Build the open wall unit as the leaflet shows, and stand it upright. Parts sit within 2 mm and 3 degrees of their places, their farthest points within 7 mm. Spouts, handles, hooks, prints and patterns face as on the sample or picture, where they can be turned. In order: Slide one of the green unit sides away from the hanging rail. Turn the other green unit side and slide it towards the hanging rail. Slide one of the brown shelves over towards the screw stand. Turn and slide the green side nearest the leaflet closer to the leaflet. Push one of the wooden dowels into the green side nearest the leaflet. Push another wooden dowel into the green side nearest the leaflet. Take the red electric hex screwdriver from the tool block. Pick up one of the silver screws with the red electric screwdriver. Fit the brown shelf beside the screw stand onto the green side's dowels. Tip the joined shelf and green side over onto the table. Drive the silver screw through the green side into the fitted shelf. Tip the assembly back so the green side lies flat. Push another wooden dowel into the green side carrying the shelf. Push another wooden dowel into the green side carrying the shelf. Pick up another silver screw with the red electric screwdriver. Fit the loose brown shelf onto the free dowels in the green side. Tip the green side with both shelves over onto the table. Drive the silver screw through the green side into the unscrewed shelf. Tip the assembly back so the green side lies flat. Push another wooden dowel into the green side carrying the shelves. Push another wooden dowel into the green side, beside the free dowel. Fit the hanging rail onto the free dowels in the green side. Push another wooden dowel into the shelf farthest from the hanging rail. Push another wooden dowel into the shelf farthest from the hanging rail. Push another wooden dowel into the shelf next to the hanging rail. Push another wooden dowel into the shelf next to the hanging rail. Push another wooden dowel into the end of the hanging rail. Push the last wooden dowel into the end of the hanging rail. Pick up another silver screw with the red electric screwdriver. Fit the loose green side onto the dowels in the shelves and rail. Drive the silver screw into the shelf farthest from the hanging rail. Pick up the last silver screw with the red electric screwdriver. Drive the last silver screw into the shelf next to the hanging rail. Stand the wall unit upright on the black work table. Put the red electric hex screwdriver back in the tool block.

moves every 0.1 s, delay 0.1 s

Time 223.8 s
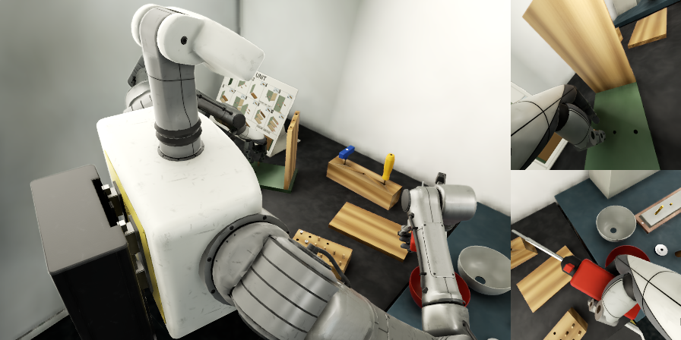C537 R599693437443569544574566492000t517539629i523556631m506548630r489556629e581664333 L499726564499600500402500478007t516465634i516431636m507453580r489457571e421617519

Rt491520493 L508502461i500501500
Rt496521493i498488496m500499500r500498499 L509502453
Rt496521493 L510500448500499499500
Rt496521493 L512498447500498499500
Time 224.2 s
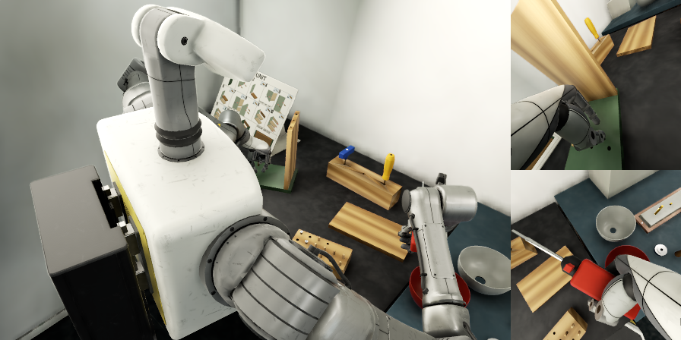C537 R599693437443569544574566492000t517539629i523557631m506550631r489556629e581664333 L503726547499600500403499477005t516465634i517434636m507453580r489457571e413623515

Rt494521493i499486494r500500501 L514497447
Rt494521493 L515496448
Rt494521493r500499500 L515495449500499500500
Rt495521493r500497499 L516494449
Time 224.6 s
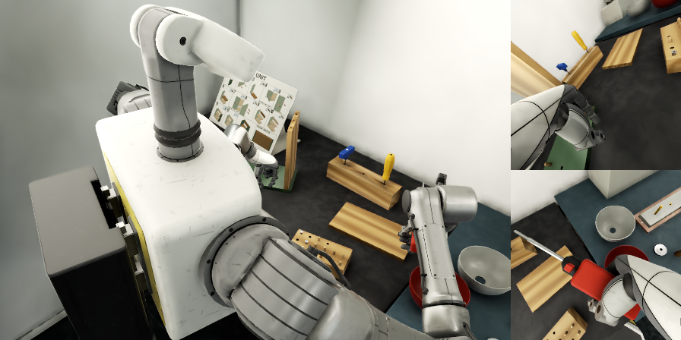C537 R599693437443569544574566492000t517539630i522557631m506549631r489557630e581664333 L510725522500600500403500475005t516465634i517434636m507453580r489457571e406639506

Rt495521493 L519494449
Rt495521493 L521494449
Rt495521493 L524493451500499500500
Rt495521493 L527493453
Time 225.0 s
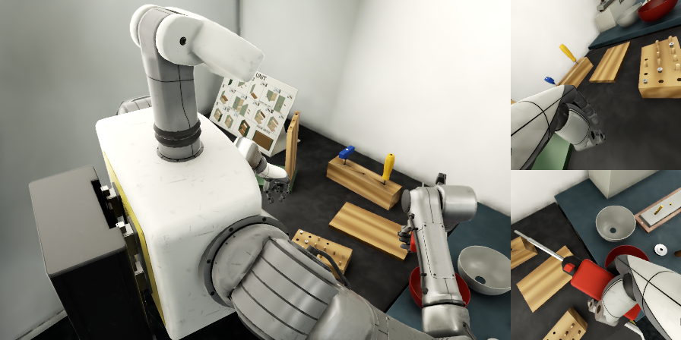C537 R599693437443569544574566492000t517539630i522557631m506549631r489555629e581664333 L518723503500600500403500475005t516465634i517434636m507453580r489457571e408649502

Rt495521493i500488496 L530494455
Rt495521493 L533495457500499500500
Rt494521493 L535495460
Rt494521493 L534495464500499500500
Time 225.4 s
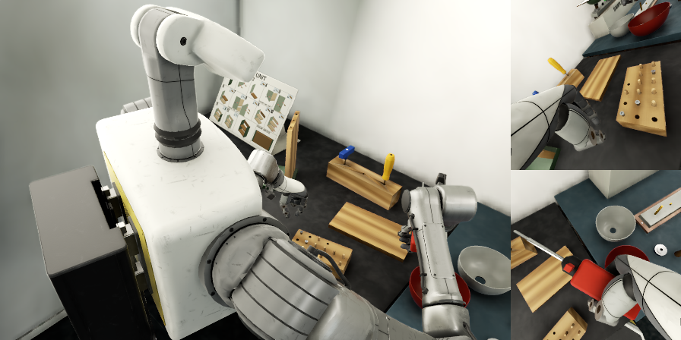C537 R599693437443569544574566492000t517539630i522557632m506549631r489555629e581664333 L531720483500600500404500473005t516465634i517434636m507453580r489457571e421664496

Rt494521493 L530495469e538519490
Rt494521493 L523496477
Rt494521493 L516497483
Rt494521493 L511498488
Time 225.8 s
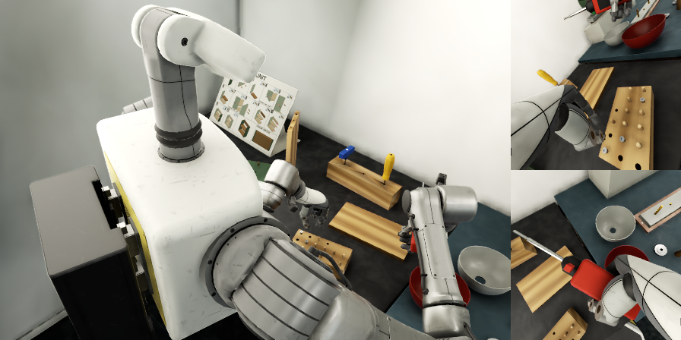C537 R599693437443569544574566492000t517539630i523557632m506549631r489555629e581664333 L545719471499600500404499472005t516465634i517434636m507453580r489457571e436673491

Rt494521493r500499500 L507498492
Rt494521493 L506498494
Rt494521493 L503499496500499500500
Rt494521493
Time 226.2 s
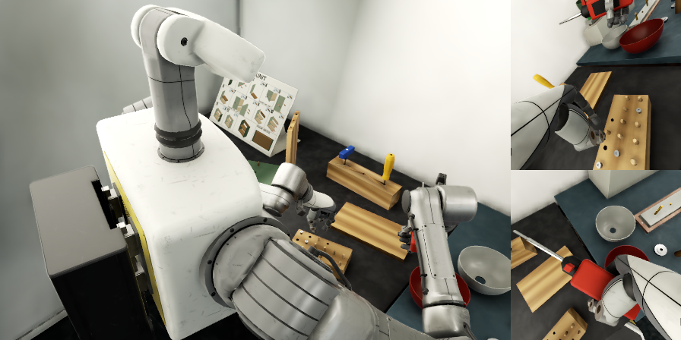C537 R599693437443569544574566492000t517539630i523557632m506549631r489555630e581665333 L549718467499600500404499472005t516465634i517434636m507453580r489457571e442675489

Rt494521493r500498499
Rt494521493 L499499499
Rt494521493
Rt494521493r500499500 L500499499
Rt494521493
Rt494521493m500499499
Rt494521493 L499500500
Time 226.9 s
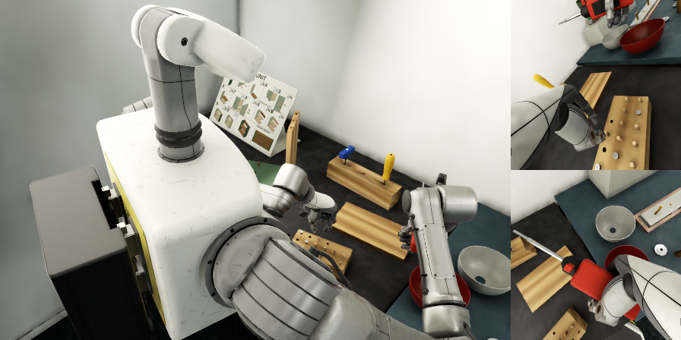C537 R599693437443569544574566492000t517539630i523557632m506549631r489556630e581665333 L549718466499600500404499471005t516465634i517434636m507453580r489457571e442676489

Rt494521493r500498499
Rt494521493
Rt494521493
Rt494521493r500499500
Rt494521493 L499505499
Rt494521493 L499513500
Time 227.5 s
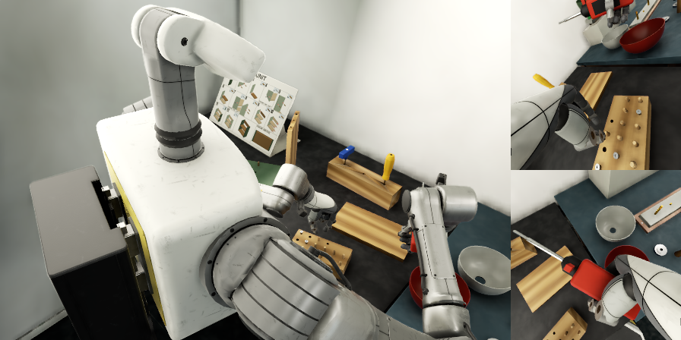C537 R599693437443569544574566492000t517539630i523557632m506549630r489555629e581665333 L549719467499600500404499471005t516465634i517434636m507453580r489457571e442676489

Rt494521493 L499515500
Rt494521493 L500512500
Rt494521493r500498499 L500509500
Rt494521493 L499507499
